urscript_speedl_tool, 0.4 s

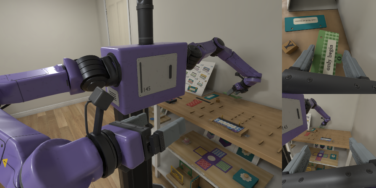R 31 178 293, 71 7 70, 69 -23 -69, 94. L 680 441 1114, -17 73 66, 97 0 25, 68. Base. Camera 505, -2 35 94, 100 5 0

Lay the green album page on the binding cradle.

speedl(in_tool([0.000, 0.000, 0.000, 0.00, 0.00, 0.00]), a=5) # right
rq_move(0) # right
speedl(in_tool([-0.079, -0.035, -0.175, -0.47, -0.01, 0.52]), a=5) # left
rq_move(98) # left
set_base([0.000, 0.000, 0.000])
